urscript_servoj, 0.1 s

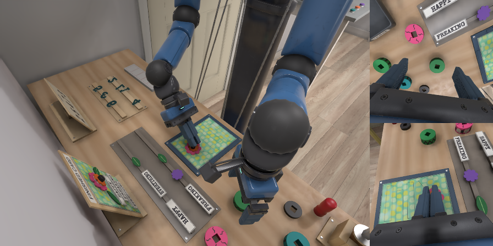R joints -29 -1 92 40 -67 117, 401 110 49, 8 71 -70, 99 -10 0, 6. L joints 13 11 103 0 -113 123, 481 310 119, 1 0 -100, -69 -73 0, 94. Torso joints 715. Camera 709 342 556, -50 -44 -74, -68 73 3
servoj([-0.5022, -0.0241, 1.6122, 0.6959, -1.1618, 2.0335]) # right
rq_move(239) # right
servoj([0.2320, 0.1882, 1.7905, 0.0016, -1.9717, 2.1545]) # left
rq_move(0) # left
set_torso([0.715])

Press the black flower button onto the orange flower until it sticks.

servoj([-0.5023, -0.0240, 1.6117, 0.6968, -1.1611, 2.0330]) # right
rq_move(255) # right
